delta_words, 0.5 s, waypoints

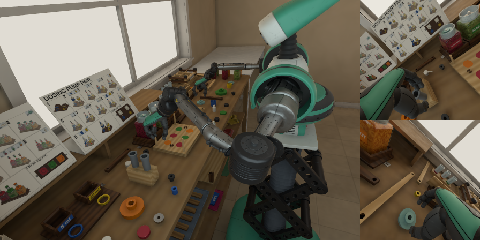R 87 601 1435, 1 100 1, -91 1 41, 53, tips 15 13 125, 23 81 125, 7 80 125, -10 40 66, -21 39 60. L -134 463 719, 1 100 0, 91 0 -41, 31, tips 15 -24 124, 24 -70 125, 6 -70 125, -10 -40 66, -21 -39 59. Base. Camera 670, -5 48 87, 99 10 0

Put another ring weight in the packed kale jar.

R down 12 near 1 tipaway 0 close 8t500506500i500496500m500496500r500500500l500500500 L near 1 tipaway 0 open 1t500500500i500501500m500500500r500500500l500500500 B500500500
